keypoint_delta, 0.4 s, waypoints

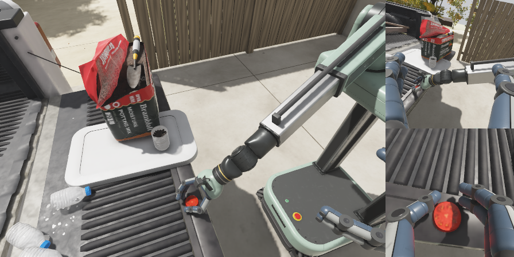R -55 660 291, -73 64 -23, -45 -20 87, 26, tips 0 -22 146, 12 21 147, -12 21 147. L 238 300 153, -58 7 81, 80 -15 58, 126, tips 0 75 145, 12 -74 147, -12 -74 147. Camera 684, -3 73 68, 100 5 0

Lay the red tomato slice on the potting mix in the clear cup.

R501504500501501497497499505t500500500i500500500m500500500 L500500500
